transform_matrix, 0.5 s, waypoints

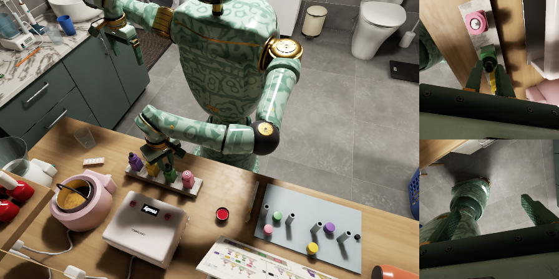R 289 -281 284, 0 0 -100, 0 -100 0, 110. L 520 53 120, 1 0 -100, 95 -31 0, 24. Base. Camera 792 431 805, -50 -36 -79, -54 84 -4
right matrix: 1.000 0.000 -0.001 0.289 0.000 -1.000 0.000 -0.281 -0.001 0.000 -1.000 0.284; gripper: 0.110
left matrix: 0.307 0.952 0.006 0.520 0.952 -0.307 0.004 0.053 0.006 0.005 -1.000 0.120; gripper: 0.024
base: 0.000 0.000 0.000

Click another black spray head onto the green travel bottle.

left matrix: 0.309 0.951 -0.001 0.520 0.951 -0.309 0.011 0.053 0.010 -0.004 -1.000 0.133
